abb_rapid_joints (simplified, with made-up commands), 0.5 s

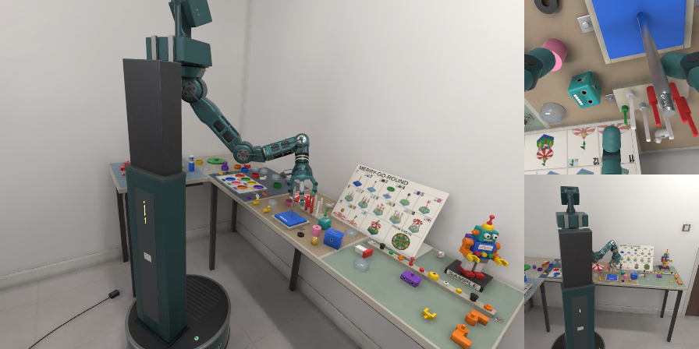R joints 59 37 76 -39 -106 -92, 289 -474 945, 11 -11 -99, 92 38 6, 92, tips 0 -59 153, 45 26 153, -45 26 153. Torso joints 726. Base. Camera -745 -844 1391, 82 47 -32, 52 -85 9
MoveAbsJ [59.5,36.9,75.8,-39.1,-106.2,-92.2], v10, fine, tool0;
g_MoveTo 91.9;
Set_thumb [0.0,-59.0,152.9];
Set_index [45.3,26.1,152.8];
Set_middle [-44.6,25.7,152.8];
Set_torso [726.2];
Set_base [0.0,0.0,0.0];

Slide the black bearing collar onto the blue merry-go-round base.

MoveAbsJ [68.9,27.7,81.1,-30.5,-87.4,-101.9], v200, fine, tool0;
g_MoveTo 45.5;
Set_thumb [0.0,-32.6,148.9];
Set_index [14.7,8.8,144.4];
Set_middle [-14.9,8.2,143.8];
